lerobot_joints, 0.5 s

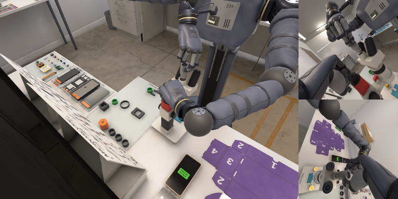R joints 105 27 -87 120 71 -73 40, 467 13 343, 21 -16 -96, 60 80 0, 24, tips 14 25 124, 23 64 125, 6 63 125, -10 43 56, -22 42 51. L joints 73 15 -62 48 134 -96 -92, 557 4 265, -27 -51 -82, 50 65 -57, 0, tips 21 -44 80, 18 -48 124, 6 -44 74, -10 -40 66, -22 -39 60. Torso joints 742. Base. Camera 942 232 754, -50 -42 -75, -59 80 -5
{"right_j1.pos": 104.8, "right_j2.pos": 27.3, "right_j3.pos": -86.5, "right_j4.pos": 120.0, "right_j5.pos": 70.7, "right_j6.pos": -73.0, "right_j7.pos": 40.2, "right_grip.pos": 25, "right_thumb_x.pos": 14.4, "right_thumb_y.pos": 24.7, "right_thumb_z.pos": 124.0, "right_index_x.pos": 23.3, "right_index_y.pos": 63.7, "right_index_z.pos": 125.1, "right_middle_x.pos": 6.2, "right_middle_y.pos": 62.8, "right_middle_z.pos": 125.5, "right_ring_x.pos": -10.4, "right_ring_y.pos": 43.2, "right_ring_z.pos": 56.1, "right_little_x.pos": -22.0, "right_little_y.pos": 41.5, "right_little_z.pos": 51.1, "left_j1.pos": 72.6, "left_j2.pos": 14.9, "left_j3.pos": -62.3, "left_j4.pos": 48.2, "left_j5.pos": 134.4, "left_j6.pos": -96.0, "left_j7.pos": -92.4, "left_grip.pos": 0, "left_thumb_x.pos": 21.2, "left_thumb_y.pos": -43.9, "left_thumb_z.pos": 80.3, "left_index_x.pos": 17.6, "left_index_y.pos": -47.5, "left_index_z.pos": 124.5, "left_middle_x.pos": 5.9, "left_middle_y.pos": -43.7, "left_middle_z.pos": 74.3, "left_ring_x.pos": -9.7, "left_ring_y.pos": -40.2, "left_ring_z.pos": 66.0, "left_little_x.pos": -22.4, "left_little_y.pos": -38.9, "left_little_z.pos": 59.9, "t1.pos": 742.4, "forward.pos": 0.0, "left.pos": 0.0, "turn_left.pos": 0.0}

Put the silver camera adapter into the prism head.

{"right_j1.pos": 103.5, "right_j2.pos": 27.5, "right_j3.pos": -87.6, "right_j4.pos": 121.2, "right_j5.pos": 67.5, "right_j6.pos": -72.4, "right_j7.pos": 41.5, "right_grip.pos": 9, "right_thumb_x.pos": 14.5, "right_thumb_y.pos": 34.1, "right_thumb_z.pos": 121.9, "right_index_x.pos": 22.6, "right_index_y.pos": 59.4, "right_index_z.pos": 123.9, "right_middle_x.pos": 5.8, "right_middle_y.pos": 55.8, "right_middle_z.pos": 122.6, "right_ring_x.pos": -10.8, "right_ring_y.pos": 42.7, "right_ring_z.pos": 55.6, "right_little_x.pos": -21.3, "right_little_y.pos": 40.7, "right_little_z.pos": 51.7, "left_j1.pos": 72.6, "left_j2.pos": 15.0, "left_j3.pos": -62.3, "left_j4.pos": 48.2, "left_j5.pos": 134.4, "left_j6.pos": -96.0, "left_j7.pos": -92.3, "left_grip.pos": 0, "left_thumb_x.pos": 21.7, "left_thumb_y.pos": -44.6, "left_thumb_z.pos": 81.1, "left_index_x.pos": 17.6, "left_index_y.pos": -47.5, "left_index_z.pos": 124.8, "left_middle_x.pos": 5.9, "left_middle_y.pos": -43.4, "left_middle_z.pos": 74.2, "left_ring_x.pos": -9.8, "left_ring_y.pos": -40.3, "left_ring_z.pos": 66.2, "left_little_x.pos": -22.2, "left_little_y.pos": -39.0, "left_little_z.pos": 60.5, "t1.pos": 742.5, "forward.pos": 0.0, "left.pos": 0.0, "turn_left.pos": 0.0}
